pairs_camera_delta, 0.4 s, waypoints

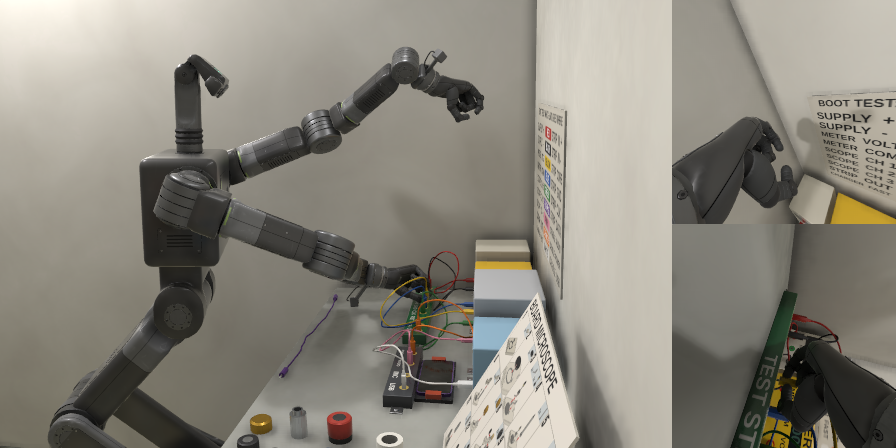R 253 202 1645, 79 49 -36, 54 -30 78, 0, tips 13 37 104, 19 57 106, 6 45 62, -10 43 56, -22 42 50. L 349 -268 1556, 48 88 6, -76 45 -47, 12, tips 17 -28 106, 17 -67 108, 6 -43 74, -10 -40 66, -22 -39 59. Base. Camera 1339, -5 -98 -21

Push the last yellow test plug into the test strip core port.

R: position x=-3 y=+9 z=+1 rotation rx=-0.6 ry=+0.1 rz=+0.5 grip=+1 thumb thumb_x=+6 thumb_y=+13 thumb_z=-6 index index_x=+2 index_y=-14 index_z=-8 middle middle_x=+0 middle_y=-1 middle_z=+1 ring ring_x=+1 ring_y=-1 ring_z=+0 little little_x=+0 little_y=+0 little_z=+0 | L: position x=+1 y=+0 z=-1 rotation rx=+0.1 ry=+0.1 rz=+0.0 grip=-1 thumb thumb_x=+0 thumb_y=+0 thumb_z=+0 index index_x=+0 index_y=+1 index_z=+0 middle middle_x=+0 middle_y=+0 middle_z=+0 ring ring_x=+0 ring_y=+0 ring_z=-1 little little_x=+0 little_y=+0 little_z=+0 | base forward=+0 left=+0 turn_left=-0.1
